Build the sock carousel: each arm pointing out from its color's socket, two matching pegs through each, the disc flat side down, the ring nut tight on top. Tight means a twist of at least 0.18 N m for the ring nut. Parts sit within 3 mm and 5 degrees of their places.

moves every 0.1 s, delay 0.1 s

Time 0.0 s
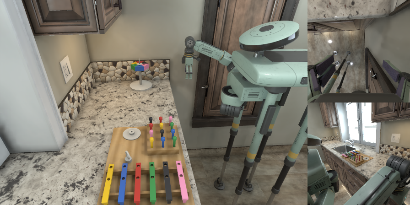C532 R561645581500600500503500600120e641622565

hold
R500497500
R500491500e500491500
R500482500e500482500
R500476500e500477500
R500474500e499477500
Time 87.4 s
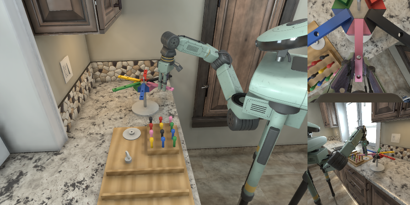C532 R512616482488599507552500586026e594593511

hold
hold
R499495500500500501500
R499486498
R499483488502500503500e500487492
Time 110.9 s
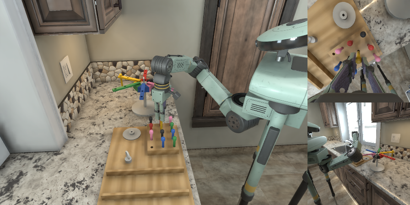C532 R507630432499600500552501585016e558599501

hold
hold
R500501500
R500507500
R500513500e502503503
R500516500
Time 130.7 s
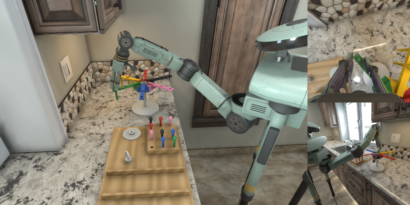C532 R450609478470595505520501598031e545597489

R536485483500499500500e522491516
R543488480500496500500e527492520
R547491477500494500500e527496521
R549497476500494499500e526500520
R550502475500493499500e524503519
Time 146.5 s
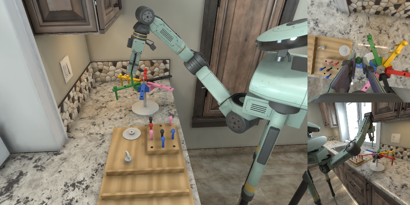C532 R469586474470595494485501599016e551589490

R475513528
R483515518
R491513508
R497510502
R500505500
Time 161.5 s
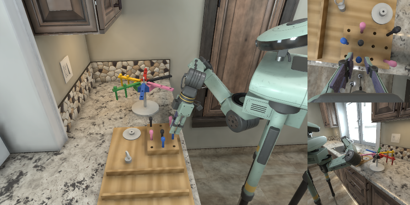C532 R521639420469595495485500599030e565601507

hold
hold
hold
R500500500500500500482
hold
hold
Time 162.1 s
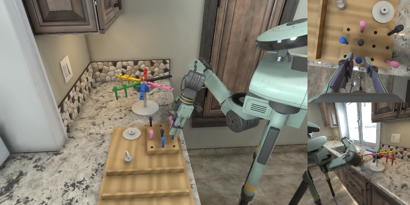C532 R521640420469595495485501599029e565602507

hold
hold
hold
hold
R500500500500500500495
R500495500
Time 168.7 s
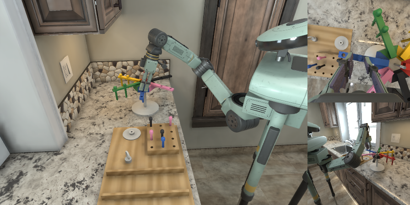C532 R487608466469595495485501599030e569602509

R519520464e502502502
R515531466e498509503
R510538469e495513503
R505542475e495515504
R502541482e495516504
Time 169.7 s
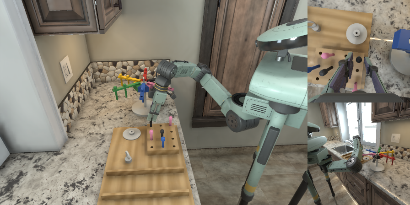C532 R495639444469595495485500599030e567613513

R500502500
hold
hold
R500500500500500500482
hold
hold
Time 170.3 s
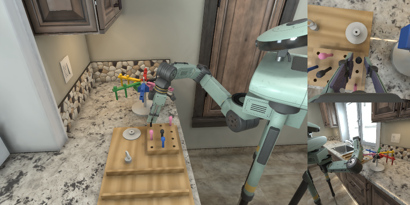C532 R495640444469595495485501599026e567613513

hold
hold
hold
R500495500500500500495
R500486500
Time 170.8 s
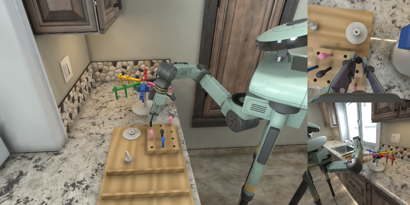C532 R495640444469595495485501599016e567613513

R500479500
R500477500
R500482500
R500491500
hold
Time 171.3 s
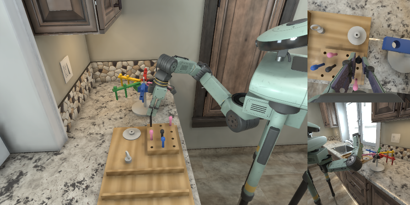C532 R495630444469595495485501599016e566609511

hold
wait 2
R501493507
R503485515e511494503
R504474521
R505465524
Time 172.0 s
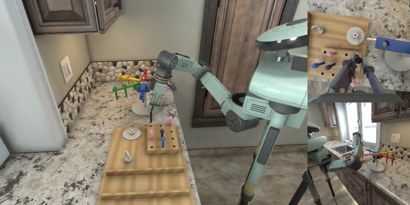C532 R496625448469595495485501599016e570607512

R505460528
R506458531
R507458533e514485499
R507460535e517483498
R506465537e524479498
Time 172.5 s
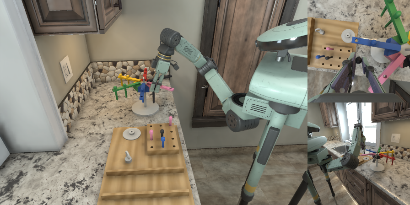C532 R500603464469595494485501599016e577599511

R507467541501500501500e524481498
R508471544e518489500
R508477547e513496501
R508484550500501500500e514497502
R509491552e518496502
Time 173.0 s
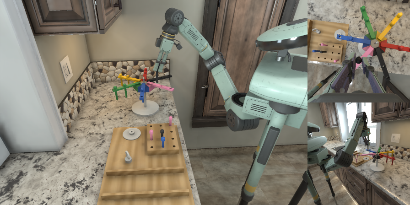C532 R505588488469595494485501599016e586594510

R509500550e518499504
R508507546501500500500e515504505
R506513535501500499500e512508506
R504516523e508510507
R501513511e505509506
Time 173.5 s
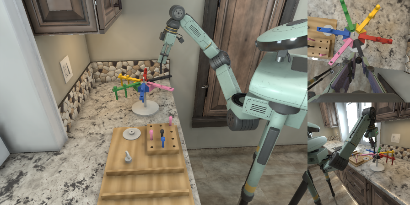C532 R511590511469595494485501599016e594596513

R500509503e502507504
R500506500e502503502
R500503500
hold
hold
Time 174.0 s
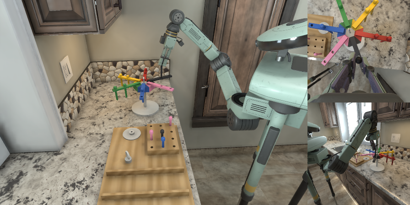C532 R511594513470595495485500599016e595598514

R501502500
R501504500e507498499
R501507500e510497499
R501509500e508499501
R500512500e507504503
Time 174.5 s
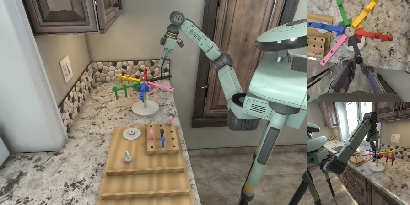C532 R511597513469595495485500599016e598598514

R500516501e506509505
R500519500e506511506
R500522500e507513506
R500522500e506513506
R500521500e505513506
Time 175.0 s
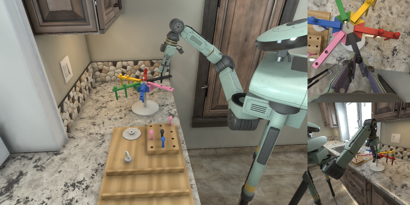C532 R511607513469595495485500599016e602604517

R500516500e504510504
R500511501e504506502
R501505501e502503501
R501502500
hold
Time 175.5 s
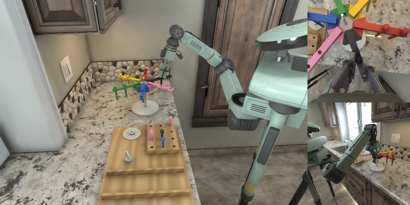C532 R511613513469595495485500599016e604607518

hold
R501500501500500499514
hold
R500500500500500500500
hold
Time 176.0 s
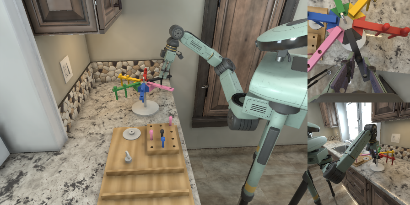C532 R511612513470595495485501599030e603607518

R500498500
R500490498
R500482494
R500481480500499500500
R500486464500498500500e496487494
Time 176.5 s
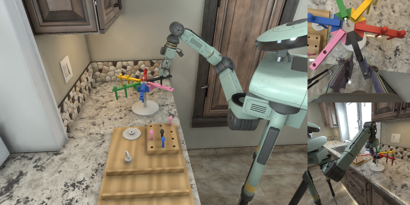C532 R511607509470595495485501599030e601603517

R501494454500498500500e497488495
R502499449500498500500e496492496
R501504448500498500500e493494497
R501507447499497500500e491494496
R501508448499497500500e490493496
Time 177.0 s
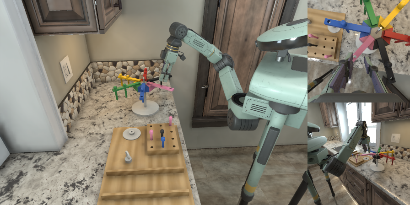C532 R511606482470595494481500598030e599598514

R501509449499497500500e488493495
R501510449499497500500e486492494
R501512448500497500500e484491493
R501512449500497500500e475497494
R501513449499497500500e468503494
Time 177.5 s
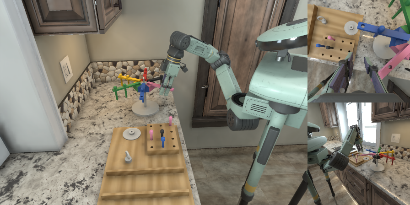C532 R510612454470595493476499597030e589594511

R501514450499497500500e462507493
R501515450499497500500e461505490
R501516450499497500500e458505486
R501518450e459504483
R501519452500498500500e457507480
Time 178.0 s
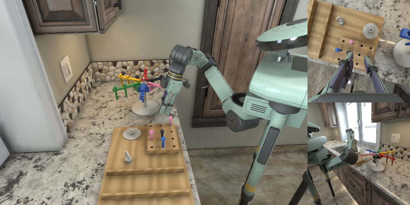C532 R509621427471595491471500596030e568596506

R501521453500497500500e458508478
R500526459e466507480
R501529468499499500500e468516484
R501528481499499500500e476521492
R500524494
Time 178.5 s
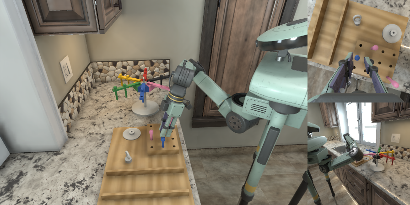C532 R509635407471595490468500595030e549603497

R500517500
R500509501
R500504501
hold
R500500500
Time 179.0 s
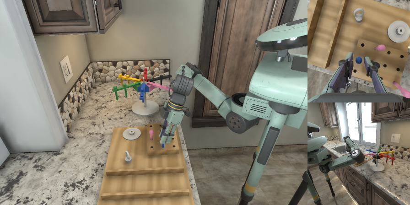C532 R509640407471595490468501595030e548606498

hold
R500500500500500500482
R500500500
hold
hold
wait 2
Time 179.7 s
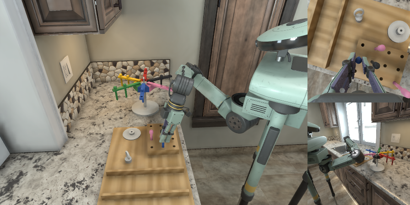C532 R509640407471595490468500595017e548606498

R500498500
R500491500500500500495
R500482500
R500477500
R500478500
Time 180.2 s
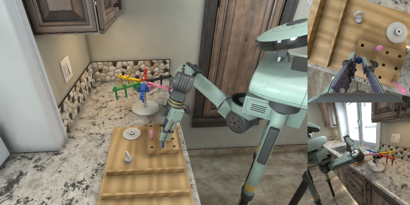C532 R509635407471595490468501595016e548603497

R500487500
hold
R500500500
hold
R499499501
R496493506
R492484512
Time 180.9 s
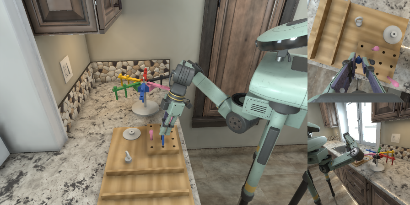C532 R509629407471595490468500595016e549602496

R487473517e508494504
R484465520e509490502
R482461524500500501500
R481460529
R480463533
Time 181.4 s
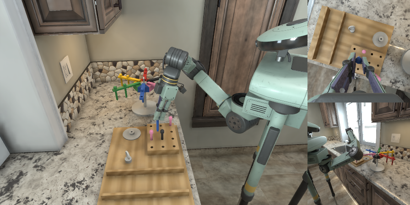C532 R501612419471595489468501595016e553598497

R480467536
R479472540
R479477543e509496505
R479482545e509497505
R480487544e506499504
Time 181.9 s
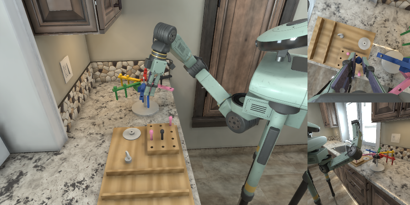C532 R491596441471595489468501595016e556596499

R484492537
R488496528
R493500516501500500500
R497503507
R499504502e504498502
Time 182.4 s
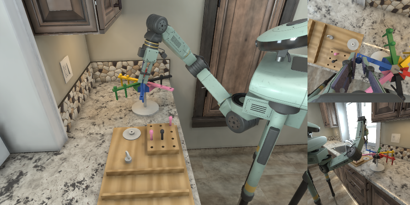C532 R485593456471595489468501595016e557597500

Re507495502
hold
hold
R500501499
hold
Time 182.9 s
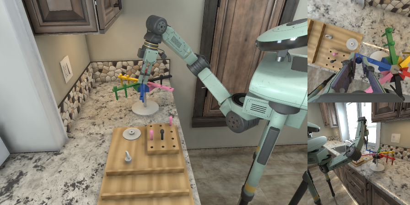C532 R485594457471595490468500595016e559596501

hold
R498501499
R497504499
R498507500
R499509500
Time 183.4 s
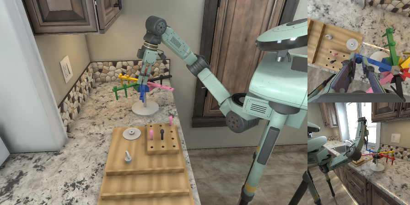C532 R484596456471595490468500595016e559597501

R500512500
R500516500
R500519500
R500521500499500499500e505511509
R500522500e509506509
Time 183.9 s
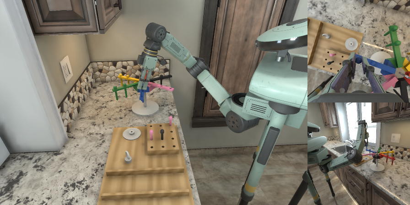C532 R484604456471595490468500595016e560602504

R500521500e512501508
R500516500e509501506
R500511500
R500506500
hold
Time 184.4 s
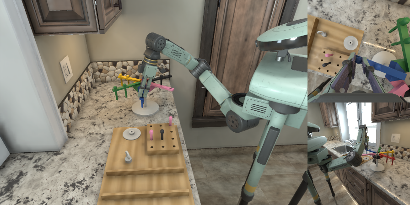C532 R484613457471595489468501595016e563604507

hold
R500500499500500500513
hold
hold
hold
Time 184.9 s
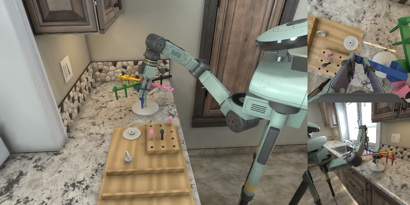C532 R484613456471595489468501595027e563604507

R500500501
hold
R500499500
R501492498
R504486493
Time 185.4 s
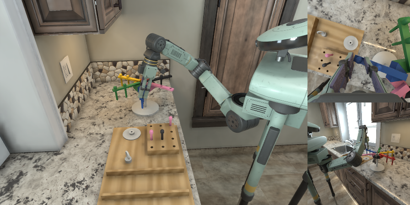C532 R484611456471595489468501595030e563603507

R512489481500502501500
R520498471500504501500
R524509465500505500500e504492498
R526518463500506500500e504494499
R526524465500506500500e502496499
